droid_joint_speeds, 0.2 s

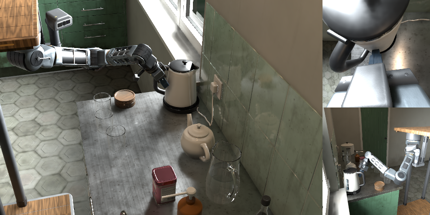R joints -44 63 73 115 -38 -104 -63, 895 -16 133, 51 13 -85, 21 -98 -2, 0. Torso joints 386. Camera 461 -1525 1114, 22 79 -58, 97 -26 1

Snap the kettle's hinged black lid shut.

[0.00, 0.00, 0.00, 0.00, 0.00, 0.00, 0.01, 1.00, 0.000]
